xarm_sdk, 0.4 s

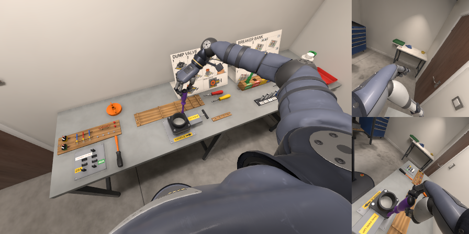R 525 -241 1123, -4 9 -100, -10 99 9, 19, tips 12 30 123, 24 66 125, 6 63 124, -11 43 56, -22 42 51. L 396 404 1464, 74 40 -54, 48 -88 0, 96, tips 15 12 123, 21 -106 124, 4 -106 125, -13 -107 122, -28 -104 102. Base. Head -22 57. Camera 112 -27 1615, 50 -21 -84, -38 -92 0
right.set_servo_cartesian([524.8, -240.6, 1123.5, 174.8, -1.7, -174.1])
right.set_gripper_position(170)
right.move_thumb(12.4, 30.3, 122.9)
right.move_index(24.3, 66.1, 125.2)
right.move_middle(5.7, 63.0, 124.2)
right.move_ring(-10.5, 42.8, 56.4)
right.move_little(-22.2, 41.6, 51.0)
left.set_servo_cartesian([396.1, 403.8, 1463.6, -180.0, -57.4, 28.6])
left.set_gripper_position(850)
left.move_thumb(15.1, 12.0, 123.1)
left.move_index(21.1, -105.7, 124.2)
left.move_middle(4.0, -106.2, 125.3)
left.move_ring(-12.5, -106.9, 121.5)
left.move_little(-28.1, -104.4, 102.2)
base.move(0.0, 0.0, 0.0)
head.move(-22.3, 57.3)

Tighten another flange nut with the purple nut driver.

right.set_servo_cartesian([523.7, -243.1, 1114.9, 175.2, -2.2, -202.5])
right.set_gripper_position(38)
right.move_thumb(16.1, 55.2, 113.9)
right.move_index(21.5, 50.7, 120.2)
right.move_middle(5.6, 52.0, 119.5)
right.move_ring(-10.2, 42.6, 56.7)
right.move_little(-21.8, 41.6, 51.0)
left.set_servo_cartesian([398.1, 403.8, 1463.1, -179.9, -57.3, 28.6])
head.move(-22.2, 57.2)
